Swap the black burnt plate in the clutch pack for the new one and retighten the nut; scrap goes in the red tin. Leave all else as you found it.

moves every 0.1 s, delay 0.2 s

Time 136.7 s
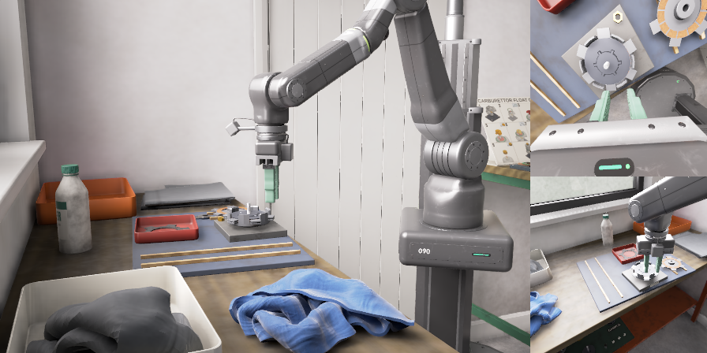C509 R503558531500600500521500598029e575445553

R489499541500504500500
R488500543500503500500
R489502537500503501500
R492505529
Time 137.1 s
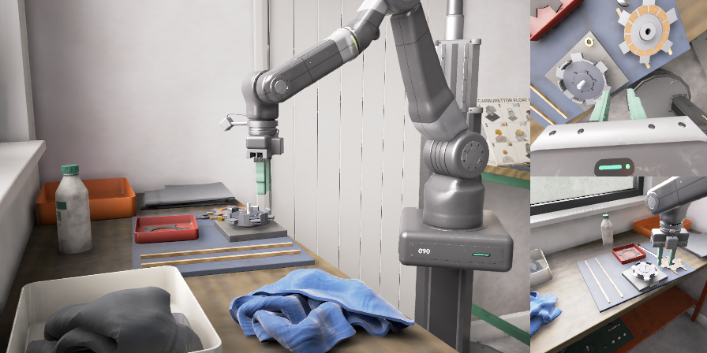C509 R497557547500600499526501597029e572445560

R495509521501502500500
R496514516501502500500
R497516510
R499515504500501500500
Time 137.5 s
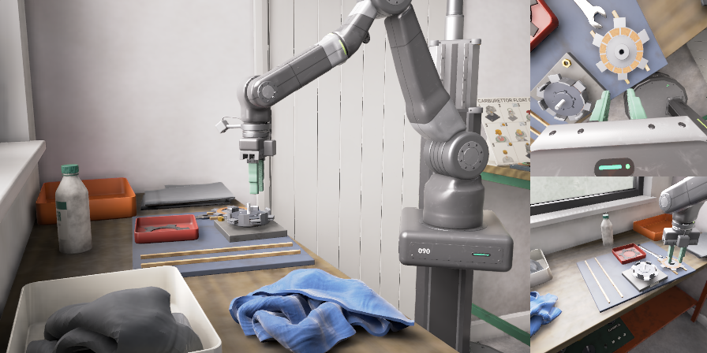C509 R494561557500600500529500596029e568447563

R501509501
hold
hold
hold
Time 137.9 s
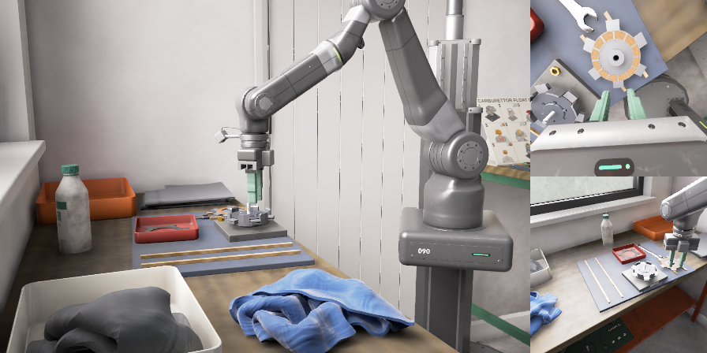C509 R494566559500600500530500595029e566448563

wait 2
R501505500
R501510500
R501513500
R501513500
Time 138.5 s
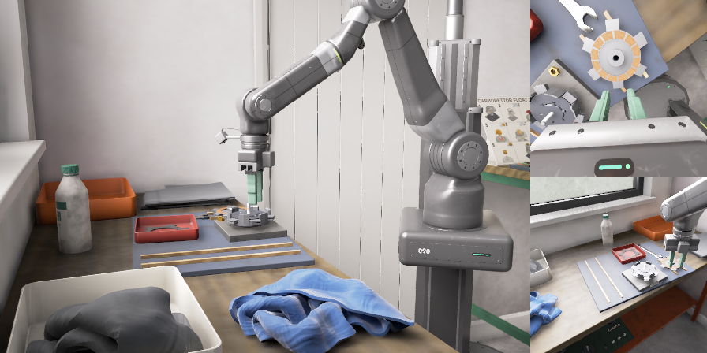C509 R494568559500600500530500595029e565449562

R501511500
R501507500
hold
hold
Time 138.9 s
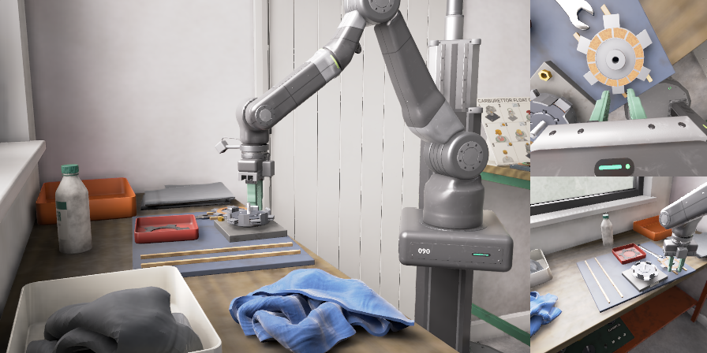C509 R494572559500600500530500595029e562451562

R501499501500500500472
hold
hold
hold
hold
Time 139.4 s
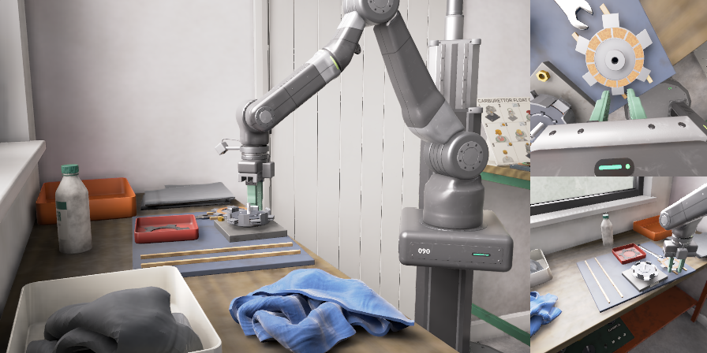C509 R494573559500600500530500595021e562451562

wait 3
R501493500
R501486500
R501475500500499501500
R501468499
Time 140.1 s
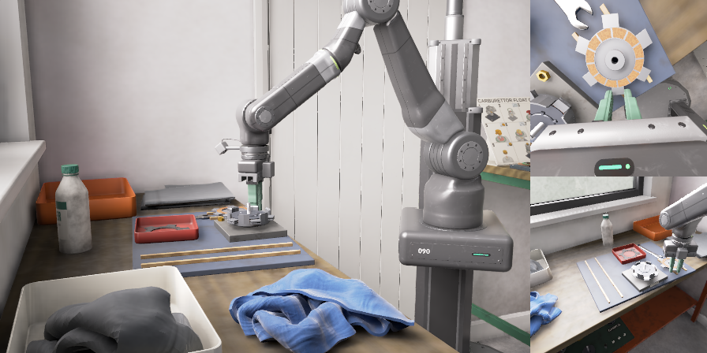C509 R494571559500600500530500595019e563450562

R502469495500498500500
R503476489
R506485481500498500500
R509492472500497500500
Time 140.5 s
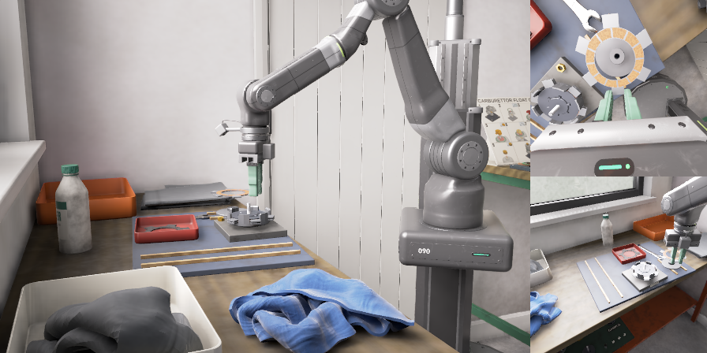C509 R494559557500600500528500596019e570446563

R513497461500497500500
R515499454500497500500
R515500453500496500500
R514501457
